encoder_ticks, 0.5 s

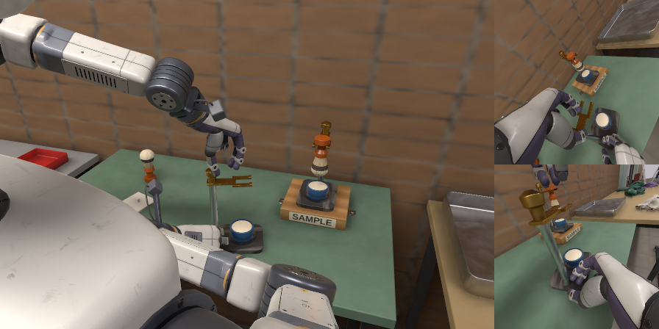R joints 54 -12 -91 78 -1 -106 161, 525 159 31, 65 32 -69, 46 -89 1, 14, tips 15 32 125, 24 61 125, 6 62 125, -10 40 66, -21 39 59. L joints 124 40 -123 113 76 -50 64, 554 122 219, 0 0 -100, -96 27 0, 33, tips 15 -23 124, 23 -71 126, 6 -71 126, -10 -40 66, -22 -39 60. Torso joints 682. Base. Camera -16 -255 584, 77 44 -47, 49 -87 -1
2658,1912,1013,2940,2035,837,3882,14,15,32,125,24,61,125,6,62,125,-10,40,66,-21,39,59,3455,2498,648,3332,2909,1477,2778,33,15,-23,124,23,-71,126,6,-71,126,-10,-40,66,-22,-39,60,682,0,0,2048

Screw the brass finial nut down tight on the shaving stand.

2649,1912,1012,2919,2044,858,3885,19,15,32,124,24,61,125,4,72,130,-10,40,66,-21,39,60,3467,2385,636,3302,2911,1219,3241,33,15,-23,124,23,-71,126,6,-72,126,-10,-40,66,-21,-39,60,681,0,0,2048
